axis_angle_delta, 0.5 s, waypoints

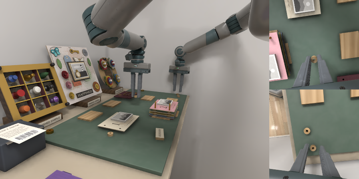R 624 -513 49, 0 1 -100, 99 17 0, 32. L 623 -106 79, 1 0 -100, 91 42 1, 19. Base. Camera 37 490 295, 69 -69 -22, -70 -71 3

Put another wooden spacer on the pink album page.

right position: 0.0 0.0 -0.1
left position: -12.4 1.7 2.5; rotation: 0.30 0.78 -0.55 0.7; gripper: 1.3
base: 0.0 0.0 0.0
